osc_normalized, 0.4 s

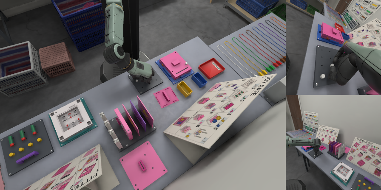R 511 103 18, 0 0 -100, 4 100 0, 6, tips 22 38 128, 24 74 131, 8 52 89, -13 48 80. Base. Camera 988 53 770, -45 5 -89, 9 100 1

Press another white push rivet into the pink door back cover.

[0.001, -0.001, -0.015, 0.000, 0.000, 0.000, 0.91, -0.001, 0.006, 0.000, 0.000, -0.011, 0.000, 0.000, 0.000, 0.000, 0.000, 0.000, 0.000, 0.000, 0.000, 0.000]
